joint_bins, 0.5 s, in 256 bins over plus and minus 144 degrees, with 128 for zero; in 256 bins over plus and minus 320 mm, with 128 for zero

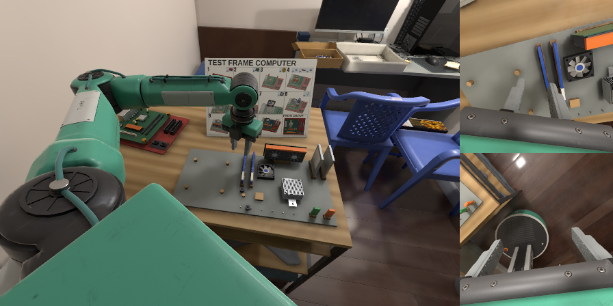R joints 113 56 -91 124 -69 98 -111, 442 -236 283, 0 0 -100, 0 -100 0, 110. L joints 74 65 -76 121 83 -93 62, 486 317 104, 1 1 -100, 13 -99 -1, 37. Torso joints 603. Base. Head 40 47. Camera 115 52 574, 52 44 -73, 64 -77 0

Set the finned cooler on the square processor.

128 128 128 128 128 128 128 255 129 111 127 124 126 125 159 85 128 128 128 128 128 128
